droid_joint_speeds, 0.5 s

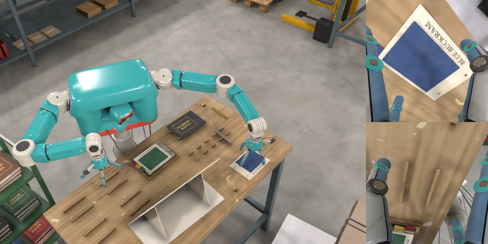R joints 80 50 -67 119 90 -92 -93, 382 -143 94, 2 0 -100, -100 4 -2, 126, tips 0 -73 123, 95 0 110, 0 72 124, -96 0 109. L joints 62 77 -63 62 -85 85 25, 496 583 56, -1 -1 -100, 89 46 -1, 122, tips 0 68 123, 92 0 112, 0 -68 123, -93 0 111. Torso joints 425. Base. Camera 1537 -59 1494, -68 19 -71, 31 95 -4

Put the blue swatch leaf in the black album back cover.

[0.00, 0.00, 0.00, 0.00, 0.00, 0.00, 0.00, 0.00, 0.000, 0.000, 0.000, 0.000, 0.000, 0.000, 0.000, 0.000, 0.000, 0.000, 0.000, 0.000, -0.14, -0.05, -0.01, -0.02, 0.00, -0.17, 0.00, 0.03, 0.000, 0.000, 0.000, 0.000, 0.000, 0.000, 0.000, 0.000, 0.000, 0.000, 0.000, 0.000, 0.000, 0.000, 0.000, 0.000]
